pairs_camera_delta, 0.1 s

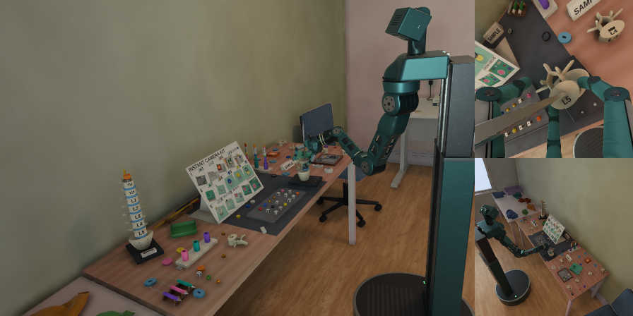R 358 19 1946, -40 75 53, 89 46 3, 65, tips 0 -50 152, 45 26 153, -18 10 154. Base. Camera 841, -12 -94 -33

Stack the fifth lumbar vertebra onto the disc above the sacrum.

position x=+1 y=+12 z=+5 rotation rx=+0.1 ry=+0.0 rz=+0.0 grip=-14 thumb thumb_x=+0 thumb_y=+0 thumb_z=+0 index index_x=-19 index_y=-11 index_z=-3 middle middle_x=+12 middle_y=-8 middle_z=-6
